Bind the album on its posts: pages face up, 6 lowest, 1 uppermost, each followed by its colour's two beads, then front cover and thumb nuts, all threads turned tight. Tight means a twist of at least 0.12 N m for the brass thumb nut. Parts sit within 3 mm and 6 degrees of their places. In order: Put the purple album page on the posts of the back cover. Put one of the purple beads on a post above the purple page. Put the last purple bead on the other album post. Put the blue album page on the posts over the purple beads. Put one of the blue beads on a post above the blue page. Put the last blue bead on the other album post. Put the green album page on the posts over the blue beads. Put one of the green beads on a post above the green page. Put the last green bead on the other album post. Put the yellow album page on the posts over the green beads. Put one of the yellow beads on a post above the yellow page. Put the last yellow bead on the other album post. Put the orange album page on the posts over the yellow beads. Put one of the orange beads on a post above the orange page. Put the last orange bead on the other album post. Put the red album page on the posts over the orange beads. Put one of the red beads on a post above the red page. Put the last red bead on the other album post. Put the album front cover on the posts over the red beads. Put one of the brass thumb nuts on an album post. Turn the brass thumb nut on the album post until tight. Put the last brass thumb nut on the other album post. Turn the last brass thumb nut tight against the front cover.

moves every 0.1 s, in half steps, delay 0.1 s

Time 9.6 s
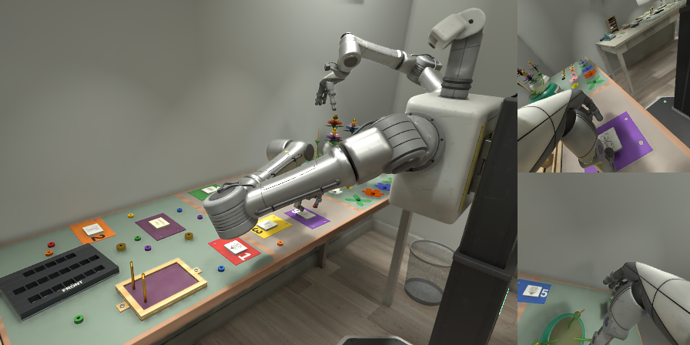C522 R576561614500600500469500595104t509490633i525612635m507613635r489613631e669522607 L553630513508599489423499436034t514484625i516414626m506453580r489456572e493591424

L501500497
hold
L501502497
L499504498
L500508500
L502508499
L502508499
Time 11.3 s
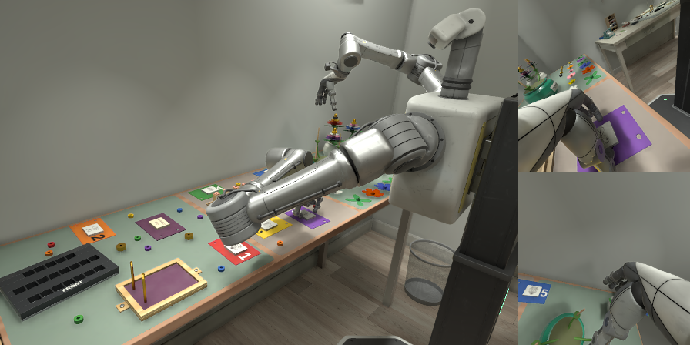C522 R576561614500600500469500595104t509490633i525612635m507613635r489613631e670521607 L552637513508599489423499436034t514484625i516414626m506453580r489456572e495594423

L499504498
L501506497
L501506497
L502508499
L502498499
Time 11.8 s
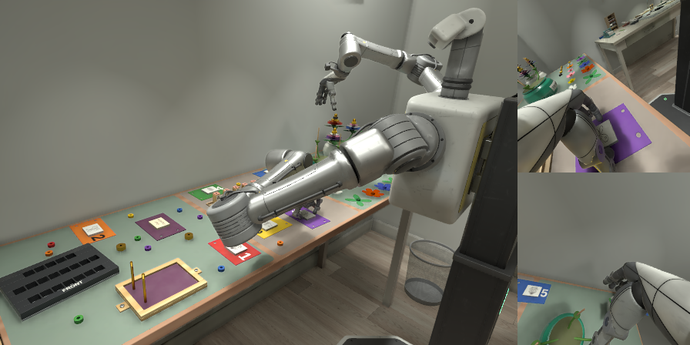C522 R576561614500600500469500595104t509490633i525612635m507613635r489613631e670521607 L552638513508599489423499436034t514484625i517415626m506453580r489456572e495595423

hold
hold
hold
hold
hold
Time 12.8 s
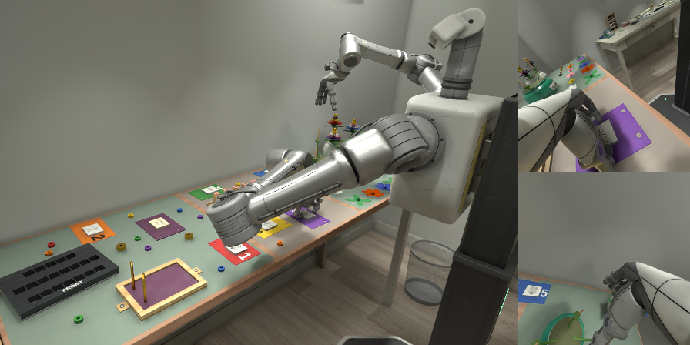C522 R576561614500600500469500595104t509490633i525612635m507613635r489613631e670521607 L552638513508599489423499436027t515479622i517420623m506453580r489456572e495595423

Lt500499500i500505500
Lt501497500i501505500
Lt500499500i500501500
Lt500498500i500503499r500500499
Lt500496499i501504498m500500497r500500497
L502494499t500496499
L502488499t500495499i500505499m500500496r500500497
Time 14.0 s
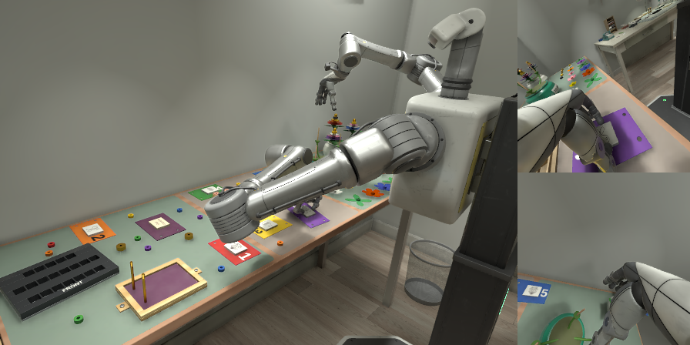C522 R576561614500600500469500595104t509490633i525612635m507613635r489613631e670521607 L552633512509599489422500438023t515478622i517425623m507453574r489456565e494592423

L444470445500526500500t501490498i502509497m500500497
L430476430499532498500t501490498i502510497m500500497r500499498
L424482424497534499500
L424484424498534501500t501490498m500499498r500499498
L423484422498534501500
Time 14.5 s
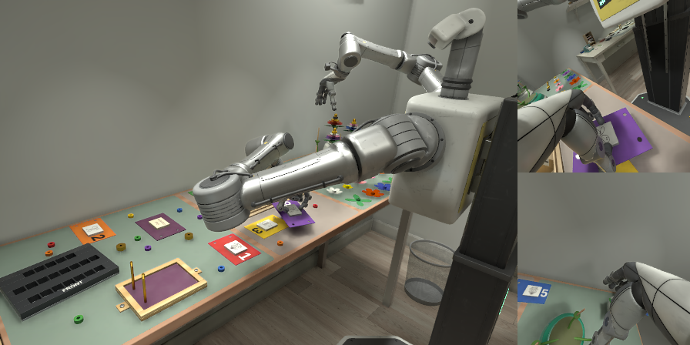C522 R576561614500600500469500595104t509490633i525612635m507613635r489613631e670521607 L536627497506599488409500459022t515478622i518425624m507453569r489455562e489578411

L423484422497534499500
L423486422497534499500
L423486422498536501500
L422486423498536501500
L421486422498534501500
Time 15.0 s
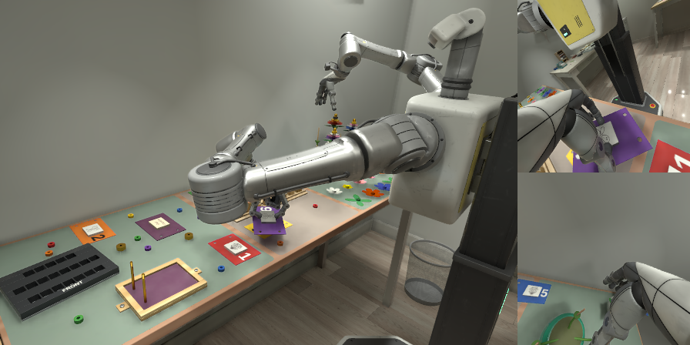C522 R576561614500600500469500595104t509490633i525612635m507613635r489613631e670521607 L515623476502599488400501491023t515477622i518425624m507452568r489454560e489566398

L422484421497534502500
L425484421497534502500
L423486422497536502500e505472481
L423486422498536501500e502450485
L423486422498534501500e502438485
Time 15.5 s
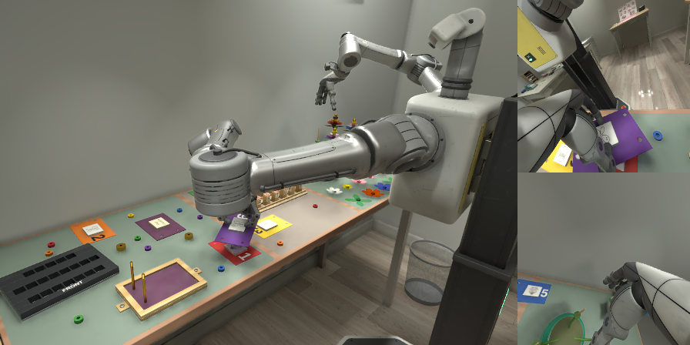C522 R576561614500600500469500595104t509490633i525612635m507613635r489613631e670521607 L493619455497599488403500523023t515477622i518425624m507452568r489454560e491557389

L423484422497534502500e503446489
L423484422497536502500e506456490
L423484422498534501500e507458489
L422484421498534501500e507470489
L428486426499532503500
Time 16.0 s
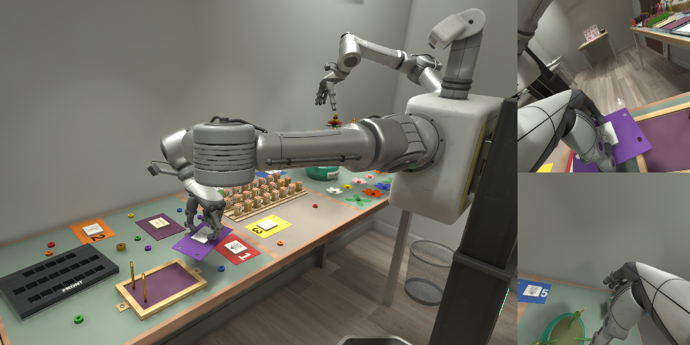C522 R576561614500600500469500595104t509490633i525612635m507613635r489613631e670522607 L472615435494599489415501552023t515477622i518425624m507452568r489454560e493542384

L441490435498528504500
L454494450498522504500
L469498467498516501500
L483500480498510501500
L494502490
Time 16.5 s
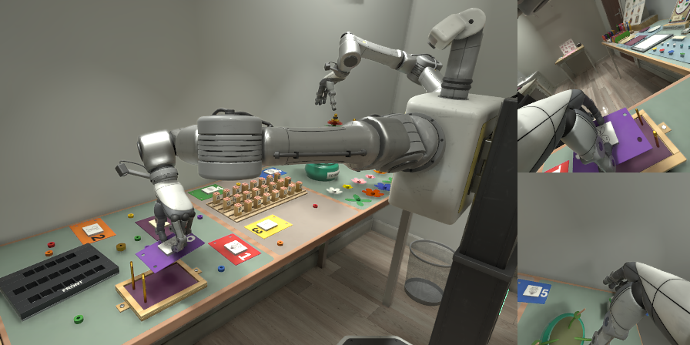C522 R576561614500600500469500595104t509490633i525612635m507613635r489613631e670522607 L457613420492599491429501571023t515477622i518425624m507452568r489454560e496539380

L498502497
hold
hold
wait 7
L504498500
hold
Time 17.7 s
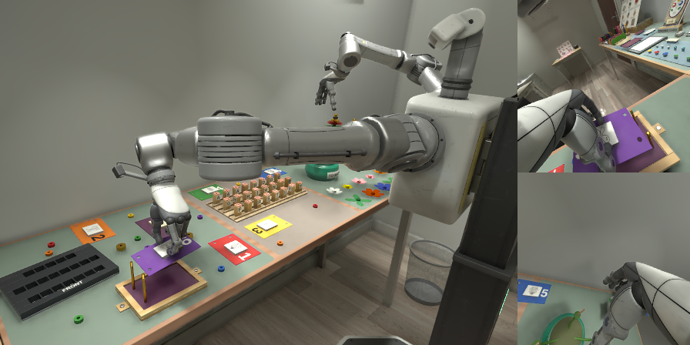C522 R576561614500600500469500595104t509490633i525612635m507613635r489613631e670522607 L456613418491599490430501572023t515477622i518425624m507452568r489454560e496539380

L503496501
hold
hold
L503496501
L502494499
L499496494496498505500
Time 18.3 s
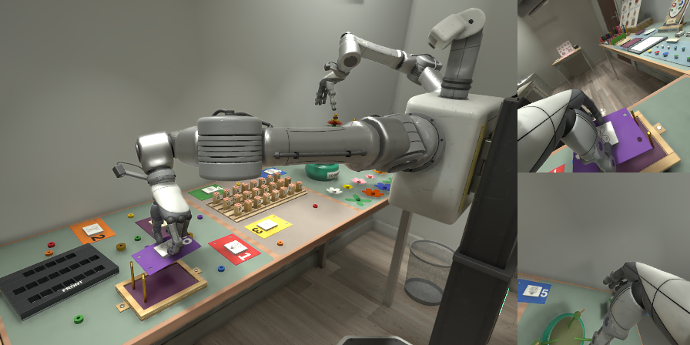C522 R576561614500600500469500595104t509490633i525612635m507613635r489613631e670522607 L456613419491599490430501572023t515477622i518425624m507452568r489454560e496539380

L494500490492498510500
L494504490490498511500
L492504491492496510500
L496502493492498507500
L499502494496498505500e494496510
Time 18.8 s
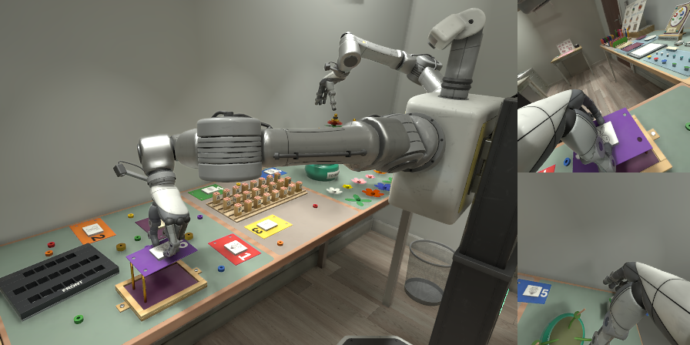C522 R576561614500600500469500595104t509490633i525612635m507613635r489613631e670522607 L454614416484597484429500570023t515477622i518425624m507452568r489454560e495540380

L501502497e494494510
L502500499e497494507
L503502501
L503502501
L502504499
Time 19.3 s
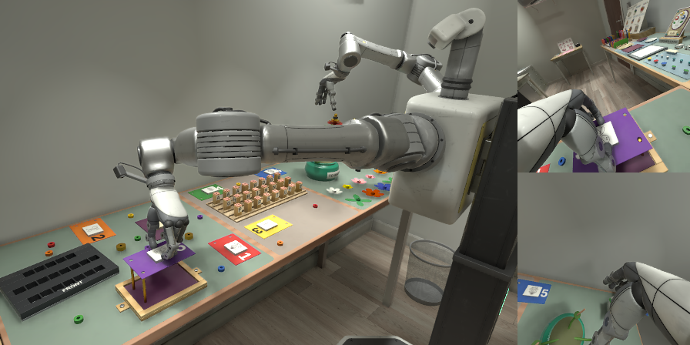C522 R576561614500600500469500595104t509490633i525612635m507613635r489613631e670521607 L453615416482597482428500570023t515477622i518425624m507452568r489454560e495538381

L502504499
L503504501
L503502501t503490498i501510496r500499500
L502500499t503490498
Lt503490498
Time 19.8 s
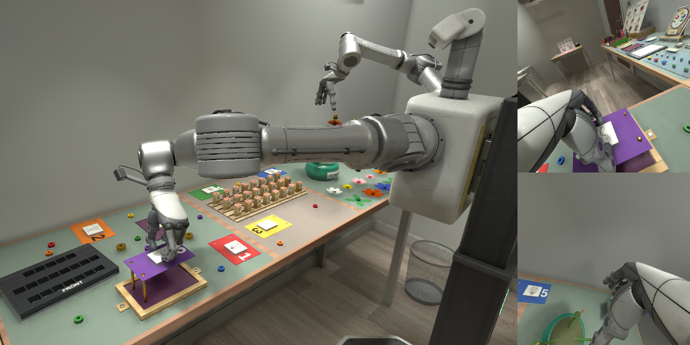C522 R576561614500600500469500595104t509490633i525612635m507613635r489613631e670522607 L453616416483597482428500570023t515477622i518425624m507452568r489454560e495539381

Lt503490498
Lt503490498
L504498500t503490498
L504504500t503490498
L503512501498500501500t503490498
L502518499t503490498
L502522499t503490498
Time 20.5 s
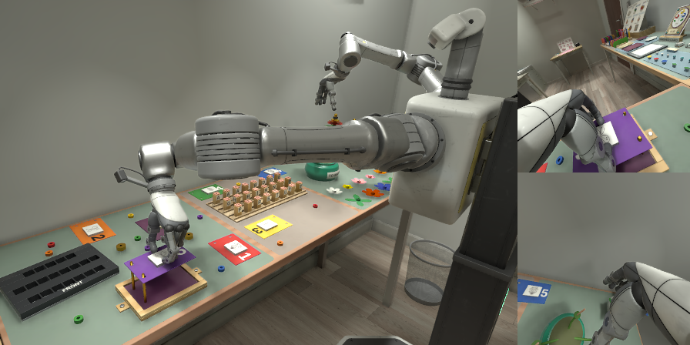C522 R576561614500600500469500595104t509490633i525612635m507613635r489613631e670522607 L453618416482597481428500570023t515478622i518425624m507452568r489453560e495540382

L503528501t503490498
L503532501498500501500t503490498
L503532501t503490498
L502530499t503490498
L504530500498500501500t503490498
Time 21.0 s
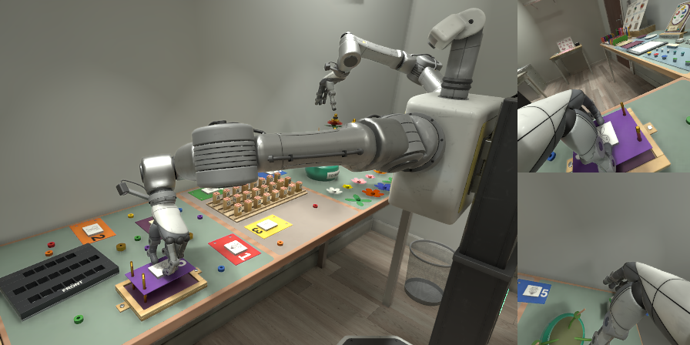C522 R576561614500600500469500595104t509490633i525612635m507613635r489613631e670522607 L453626416482596480428501570023t515478622i518425624m507452568r489453560e493545383

L504526500t503490498
L502520499499500503500t503490498
L502516499t503490498
L503510501t503490498
L503504501t504490498
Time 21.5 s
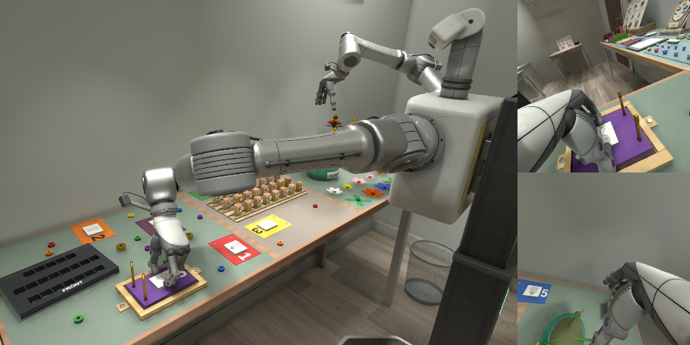C522 R576561614500600500469500595104t509490633i525612635m507613635r489613631e670521607 L453633416481596479428501569023t515478622i518425624m507452568r489453560e493548385

Lt504490498
Lt504490498
Lt504490498
Lt504490498
Lt503493499i501507497
L502500499t501498500i500503499
Lt500501500i500499500
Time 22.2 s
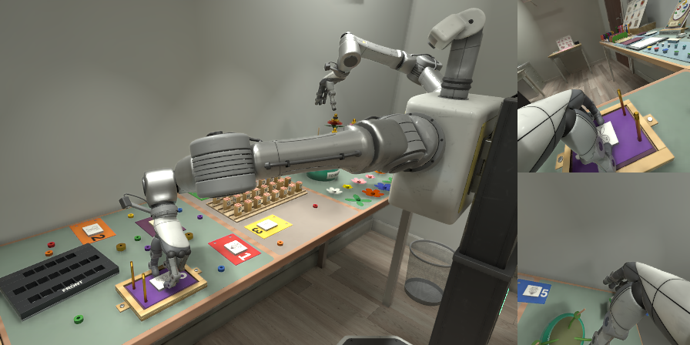C522 R576561614500600500469500595104t509490633i525612635m507613635r489613631e670521607 L453634416481596479428501569023t515478622i518425624m507452568r489453560e493549385

hold
Lt500501500i500498500
Lt500502500i500498500
L503496501t499504500i499496500m500500501r500501501
L503482501t499505502i499493500m500501506r500502505
L502462499t499502501m500502508r500501506
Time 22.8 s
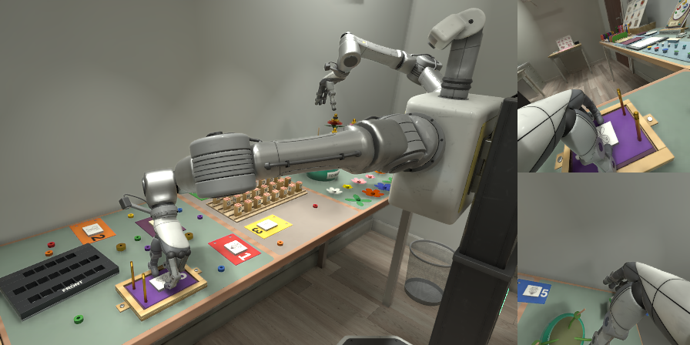C522 R576561614500600500469500595104t509490633i525612635m507613635r489613631e670522607 L453635416481596479428501569027t515480622i517423624m507452568r489453561e493549385

L502438499t500500499i500497500m500501508r500501506
L504424502m500500506r500501505
L504426523500488500500t500499499r500502504e496470512
L504442546500476500500m500500502r500501503e483474538
L504470570499470498500m500500501e472484563
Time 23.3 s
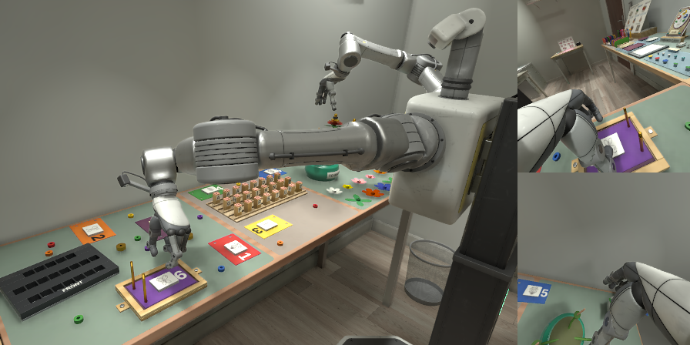C522 R576561614500600500469500595104t509490633i525612635m507613635r489613631e670521607 L453619417481596479426500567030t514482622i517417624m507453579r489456569e493541383

L506496585501466497500r500500501e469492577
L507508589502464499500e470506578
L507512586501464502500e474520574
L509516585503464501500e478530569
L507516586503464501500e483528569
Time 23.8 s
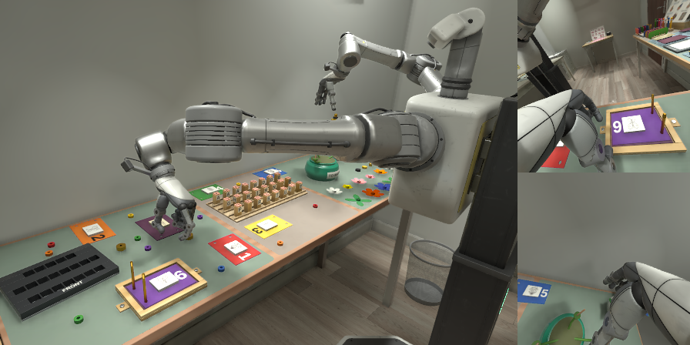C522 R576561614500600500469500595104t509490633i525612635m507613635r489613631e670521607 L455617437489596475410501543030t514481622i517417624m507453580r489457571e486540401

L507516586502464499500e486526571
L507516586503464501500
L508516588503464501500
L507514586503464501500
L508514584503466501500
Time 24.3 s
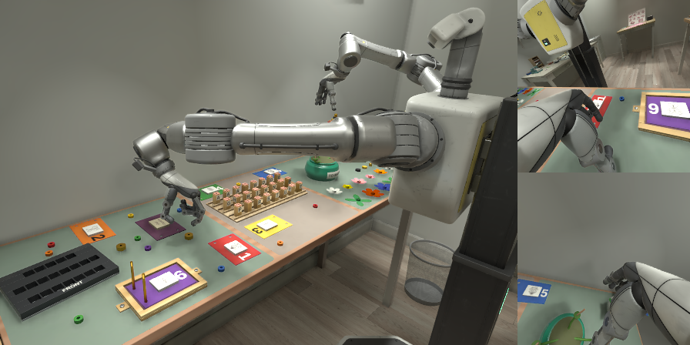C522 R576561614500600500469500595104t509490633i525612635m507613635r489613631e670521607 L457622464499596473400500507030t514481622i517417624m507453580r489457571e483547419

L506514585504466502500
L507516586504464502500e502518562
L507516586501464502500
L508516584501466502500
L508518579504466502500
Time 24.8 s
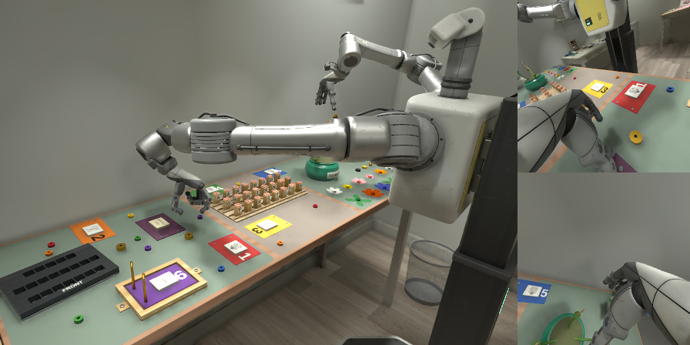C522 R576561614500600500469500595104t509490633i525612635m507613635r489613631e670521607 L459627488507596475404500473030t514481622i517417624m507453580r489457571e483553435

L505516567504470502500
L506516552504476502500
L503514533501484502500
L503512517501490502500
L502508508
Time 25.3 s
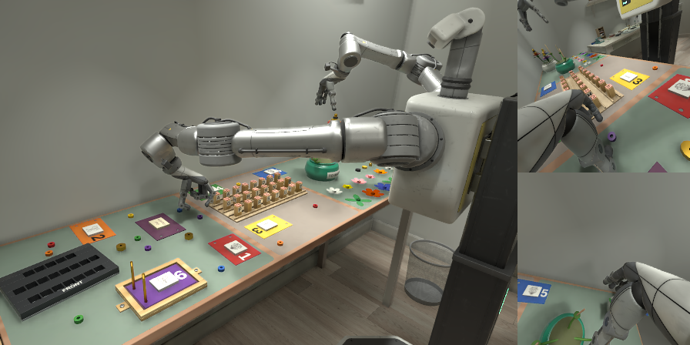C522 R576561614500600500469500595104t509490633i525612635m507613635r489613631e670521607 L460631505513597478414500450030t514481622i517417624m507453580r489457571e485558446

hold
L501500497
hold
hold
L503498498500498500500
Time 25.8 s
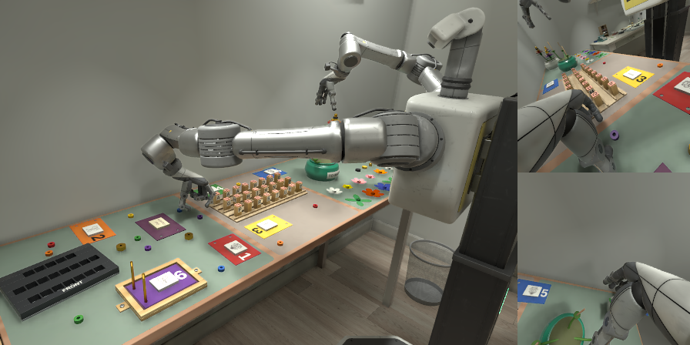C522 R576561614500600500469500595104t509490633i525612635m507613635r489613631e670521607 L460633507513597479415500448030t514481622i517417624m507453580r489457571e485558446

hold
hold
hold
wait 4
L505502492t501497500i500503500
L507508489t501493500i500507500
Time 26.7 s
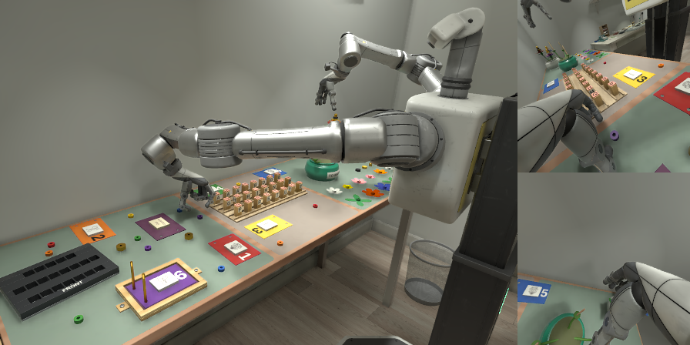C522 R576561614500600500469500595104t509490633i525612635m507613635r489613631e670521607 L460633507513597479415500447030t514481622i517417624m507453580r489457571e485558446

L510512485t502490500i501509500
L510514485503500501500t502491500i501506500
L509514488t501497500i501506500
L507512491t500497500
L504508495i500504499
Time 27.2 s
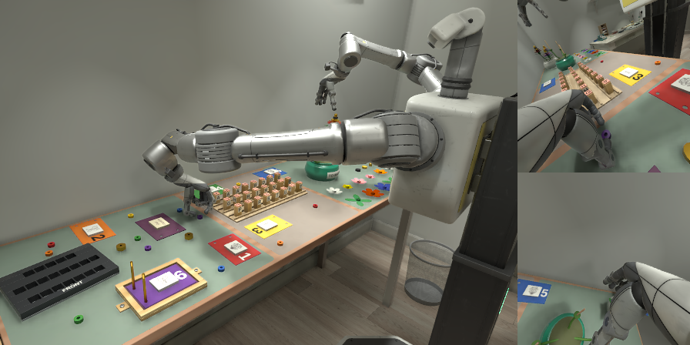C522 R576561614500600500469500595104t509490633i525612635m507613635r489613631e670521607 L462637503512597480415500447015t516471622i518428624m507453580r489457571e484560441

L502504496t500499500i500501500
Lt500499500
L502500499
hold
L503498498
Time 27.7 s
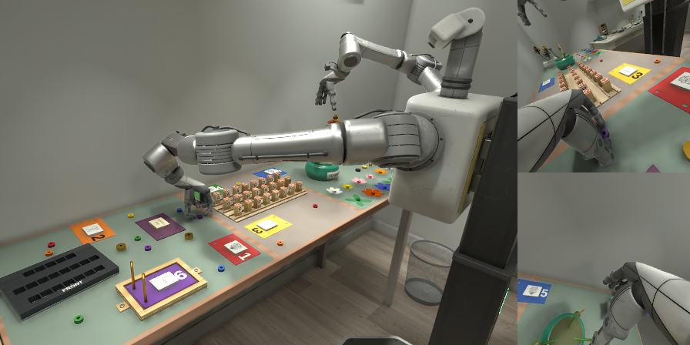C522 R576561614500600500469500595104t509490633i525612635m507613635r489613631e670521607 L462638503513597480415500447012t516469622i518429624m507453580r489457571e484561441

hold
hold
Lt500498500i500502500
L502498499t501495500i501506500
hold
Lt501495500i501506500
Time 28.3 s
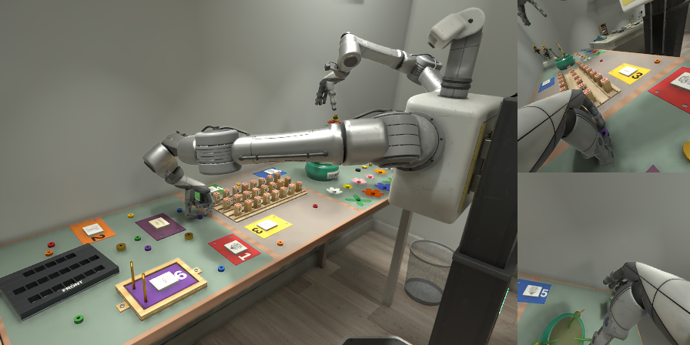C522 R576561614500600500469500595104t509490633i525612635m507613635r489613631e670521607 L462638503513597480415500447007t517466622i519432624m507453580r489457571e484561441

Lt501495500i500506500
Lt501495500i500506500
Lt500498499i500502498
Lt500497498i500503497m500500498r500500498
L502498499t500496498m500500497r500500497
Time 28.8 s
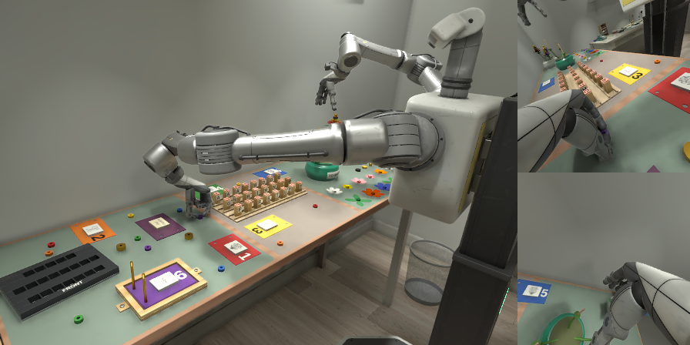C522 R576561614500600500469500595104t509490633i525612635m507613635r489613631e670521607 L462638503512597480415500447002t517463623i519437624m507453580r489457571e484561441

L502488499t501495499i501505499m500500496r500500497
L502476496m500500497r500500497
L500464481500492500500
L497458464500482500500
L493460437500474500500m500500498r500499499
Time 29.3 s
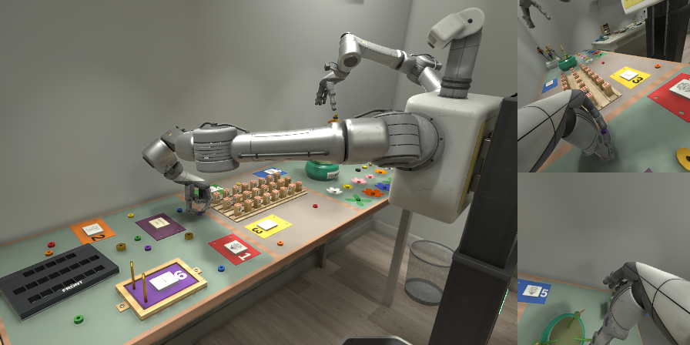C522 R576561614500600500469500595104t509490633i525612635m507613635r489613631e670521607 L462634502513597480416500445002t517463623i519437625m507453575r489456567e484558437

L488466414500468500500e497464402
L487474400502464499500
L488478398502464499500
L486480399500464500500
L488480398499464498500
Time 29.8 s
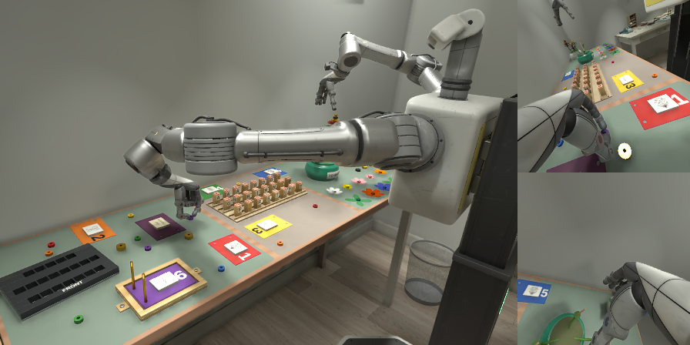C522 R576561614500600500469500595104t509490633i525612635m507613635r489613631e670522607 L458625477518597485439499421002t517463623i519437625m507453573r489456566e484548408

L488480398499464498500e532464413
L488482398500464500500e533460422
L488482398500464500500
L488482398500464500500
L488480398499464498500
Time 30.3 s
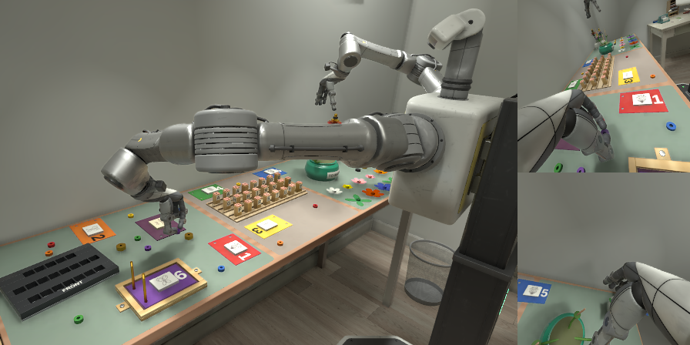C522 R576561614500600500469500595104t509490633i525612635m507613635r489613631e670522607 L455621449522597492470499405002t517463623i519437625m507453573r489456566e494538383

L488480398499464498500
L489480399500464500500
L489480399500464500500
L489482399500464500500
L490482401500466500500
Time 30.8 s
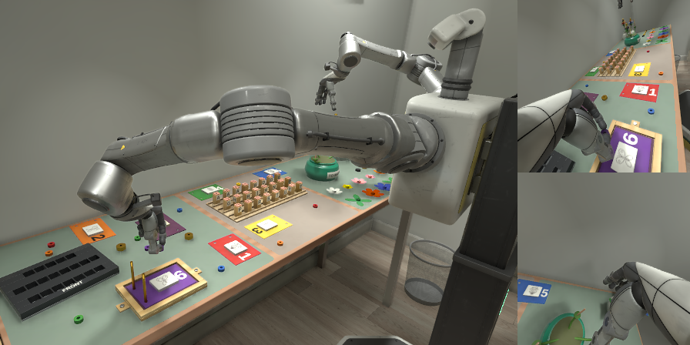C522 R576561614500600500469500595104t509490633i525612635m507613635r489613631e669522607 L451616421524597501504499400002t517463623i519437625m507453573r489456566e506528368

L491486415500470500500
L494490431498476501500
L496494454498484501500
L498496473500490500500
L501500486
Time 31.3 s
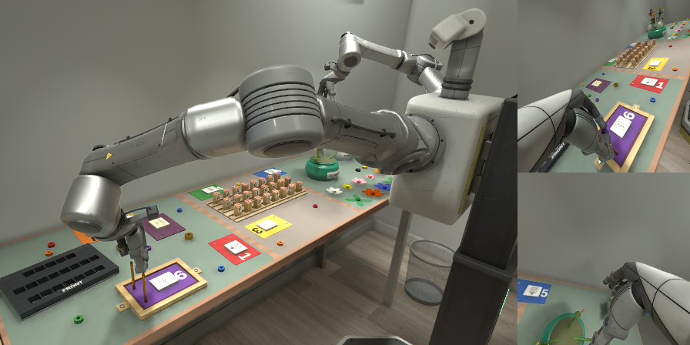C522 R576561614500600500469500595104t509490633i525612635m507613635r489613631e669522607 L448613403523597506527500404002t517463623i519437625m507453573r489456566e513521362

L503502493
L503500498
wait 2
L503498501
L503498501500498500500
hold
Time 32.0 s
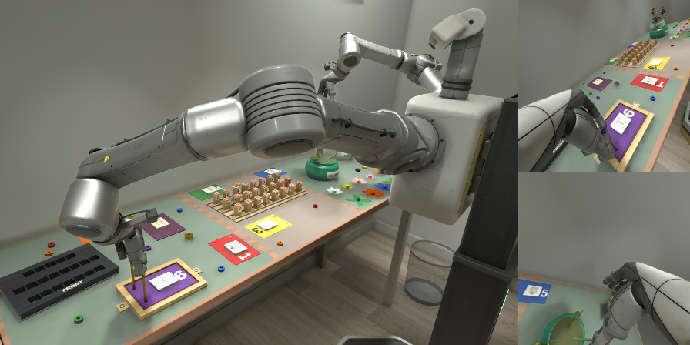C522 R576561614500600500469500595104t509490633i525612635m507613635r489613631e669522607 L448614401523597506528499404002t517463623i519437625m507453573r489456566e514521362

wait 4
L504496502
hold
hold
hold
L502502499502500496500
